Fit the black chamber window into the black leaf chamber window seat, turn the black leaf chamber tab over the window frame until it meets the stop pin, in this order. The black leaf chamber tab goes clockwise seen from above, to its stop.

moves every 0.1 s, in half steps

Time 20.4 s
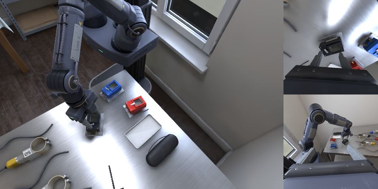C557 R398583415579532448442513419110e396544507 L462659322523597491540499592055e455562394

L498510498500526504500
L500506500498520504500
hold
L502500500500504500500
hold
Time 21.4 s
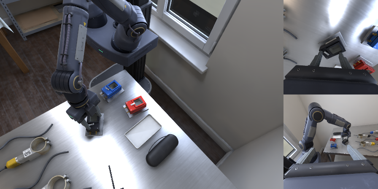C557 R398583415579532448442513419110e396544507 L462660321519597488555500583055e459560393

L506498510500532500500e518486510
L506498510500536500500e520486508
L508498510500540500500e526482506
L512498508500540500500
L516498508500540500500
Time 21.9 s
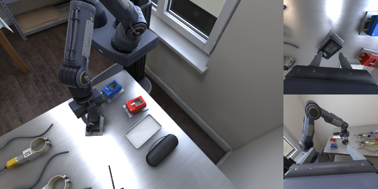C557 R398583415579532448442513419110e396544507 L463660323513597482579500561056e466555395

L518498506500538500500
L516498502500534500500
L514500498500528500500
L510500500500518500500
hold
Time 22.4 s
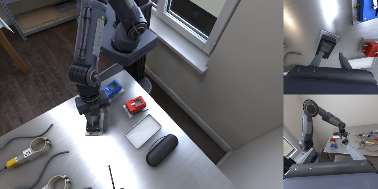C557 R398583415579532448442513419110e396544507 L466660323508598479593501538055e474552394

hold
hold
hold
L500498500
L498494500
L496484500
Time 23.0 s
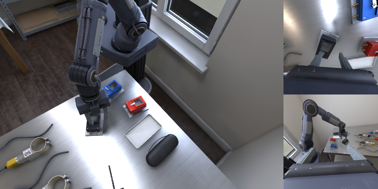C557 R398583415579532448442513419110e396544507 L466660323508598479593500537055e474552394

L494470504
L494450508
L496436510e514480534
L496428510
L496428512
